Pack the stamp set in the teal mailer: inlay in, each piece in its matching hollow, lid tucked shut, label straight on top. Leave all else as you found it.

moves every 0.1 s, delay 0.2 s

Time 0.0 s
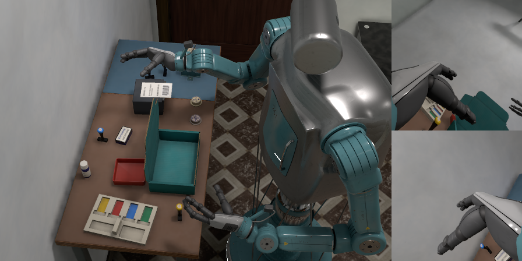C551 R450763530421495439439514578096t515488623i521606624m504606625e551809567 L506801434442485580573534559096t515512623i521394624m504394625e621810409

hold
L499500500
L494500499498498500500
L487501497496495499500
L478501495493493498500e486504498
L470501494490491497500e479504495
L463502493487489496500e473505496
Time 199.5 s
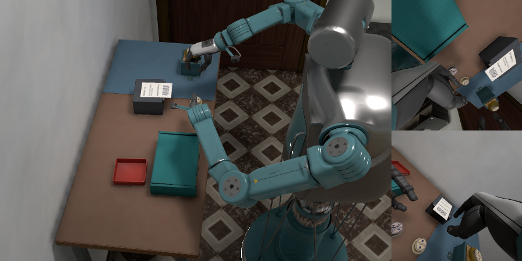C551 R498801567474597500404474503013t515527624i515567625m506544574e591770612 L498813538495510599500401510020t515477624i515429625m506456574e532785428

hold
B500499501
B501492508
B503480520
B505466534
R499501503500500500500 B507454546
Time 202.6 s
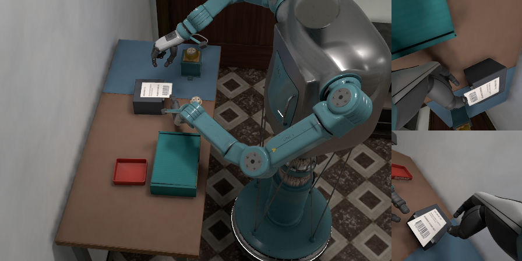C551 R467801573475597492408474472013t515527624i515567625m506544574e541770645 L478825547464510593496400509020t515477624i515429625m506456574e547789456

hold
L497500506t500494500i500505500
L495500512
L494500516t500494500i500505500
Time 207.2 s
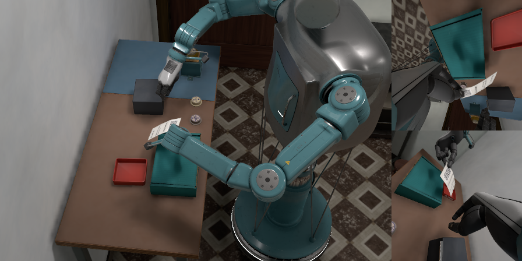C551 R473810539480598499455490411002t515534624i516560625m506543575e523778625 L485803491475530592446417512000t515461624i517452625m506455562e549768422

R504507473505482502500 L504512477501502494500
R505507473504482503500 L501511490
R505507473504483503500 L500506497
R505506475504484503500
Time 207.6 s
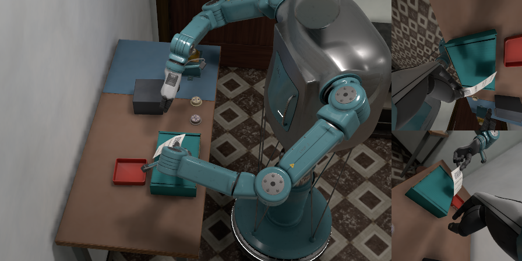C551 R475813527477597500481495402003t515533624i516560626m506543574e517779616 L487806480480530593439422512000t515461624i517452625m506455562e551768420

R504505479503486503500 Lt504485494i501506497
R502504485502490502500
R501502493501495501500
hold
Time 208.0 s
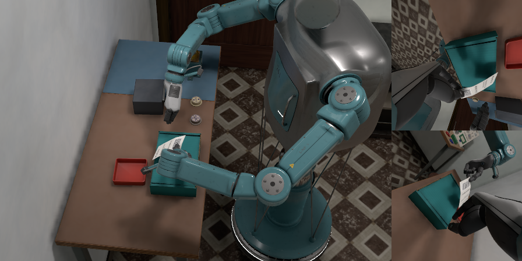C551 R476816518473596500501500400003t515533624i516560626m506543574e513779608 L487807480480531593439422512000t515461624i517452625m506455562e551768420

hold
hold
L500503500499499494500
L501507501499499488500
L502510502498498484500
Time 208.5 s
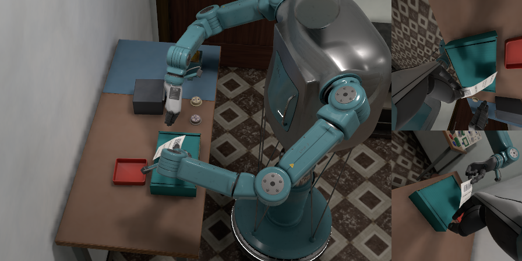C551 R477816518472596499503500400003t515533624i516560626m506543574e513779607 L487807480480531593438423512000t515461624i517452625m506455562e550768421

L503512501498498484500
L506514500499499489500
L509516500499500495500
L510516499
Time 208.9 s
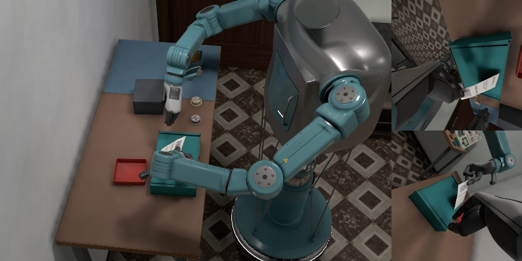C551 R476816518472596499502500400003t515533624i516560626m506543574e513779607 L488811480485536592422438512000t515461624i517452625m506455562e546768427

R500501499 L509515499
R499503494 L507514499
R498505488 L506513499
R498506484 L503511499
